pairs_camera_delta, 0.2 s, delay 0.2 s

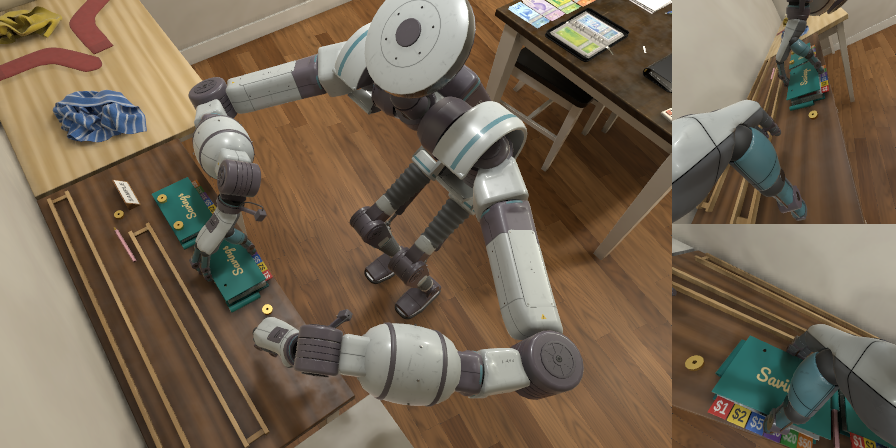R -275 96 1344, 17 59 79, -85 49 -19, 103, tips 22 -5 153, 30 121 154, 6 117 155. L -122 286 1164, -1 56 83, 86 43 -28, 83, tips 21 14 152, 21 -124 154, 9 -54 93. Camera 1218, 1 -55 -83

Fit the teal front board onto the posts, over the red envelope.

R: position x=+0 y=-5 z=-7 grip=-15 thumb thumb_x=+2 thumb_y=+16 thumb_z=+2 index index_x=-1 index_y=-13 index_z=+2 middle middle_x=+0 middle_y=+0 middle_z=+0 | L: position x=+0 y=+0 z=+0 grip=-1 thumb thumb_x=+0 thumb_y=+0 thumb_z=+0 index index_x=+0 index_y=-5 index_z=-2 middle middle_x=+0 middle_y=+0 middle_z=+0
